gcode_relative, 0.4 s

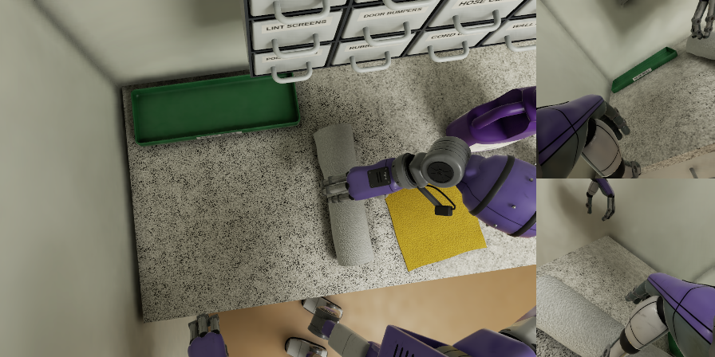R 182 -446 108, 5 3 -100, 88 48 6, 95, tips 25 -5 125, 21 103 125, 4 109 125, -13 115 120. L 352 -77 122, 10 -11 -99, -64 75 -15, 42, tips 15 -18 124, 21 -75 125, 4 -76 125, -12 -76 122. Base. Camera 329 -286 951, 5 -15 -99, -94 -35 1

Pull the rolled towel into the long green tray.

T1 G91 G1 X3.4 Y2.3 Z-14.2 A0.0 B0.0 C0.0 S96.0
T1 M100 (thumb) -3.5 -2.0 -0.9
T1 M100 (ring) 0.3 -3.1 0.5
T2 G91 G1 X0.0 Y0.0 Z0.0 A0.0 B0.0 C0.0 S42.5
